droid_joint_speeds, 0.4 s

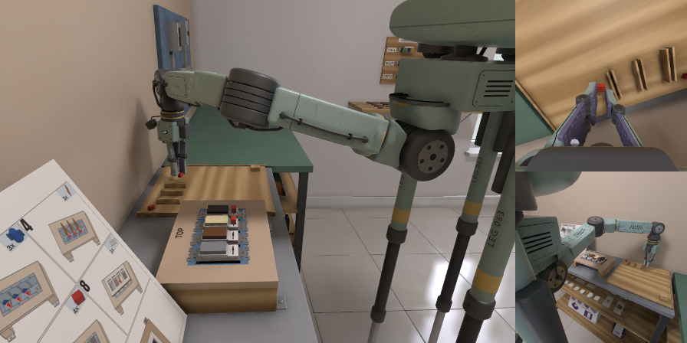R joints 0 107 98 74 71 87 -40, 715 -366 57, 0 0 -100, 53 85 0, 13. Torso joints 590. Base. Camera 700 553 405, -23 -90 -37, -97 23 2

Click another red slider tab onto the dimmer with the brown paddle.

[-0.65, 0.11, -0.35, 0.67, -0.03, 0.13, 1.34, 0.93, 0.000, 0.000, 0.000, 0.000]
